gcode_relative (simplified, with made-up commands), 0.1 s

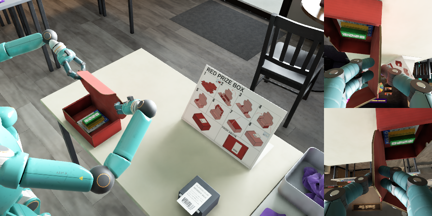R 562 -159 992, 10 81 -57, -99 13 2, 5, tips 0 -12 145, 12 9 147, -12 11 147. L 555 146 985, 12 -80 -59, 99 17 -2, 9, tips 0 12 146, 12 -14 146, -12 -14 146. Base. Camera 37 -922 1913, 50 49 -72, 71 -70 2

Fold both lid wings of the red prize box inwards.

T1 G91 G1 X0.0 Y0.0 Z0.0 A0.0 B0.0 C0.0 S0.0
T1 M100 (thumb) 0.0 1.5 0.0
T1 M100 (middle) 0.0 -1.5 -0.5
T2 G91 G1 X0.5 Y-0.2 Z0.0 A0.0 B0.0 C0.0 S1.1
T2 M100 (index) 0.0 1.1 0.0
T2 M100 (middle) 0.0 1.1 0.0
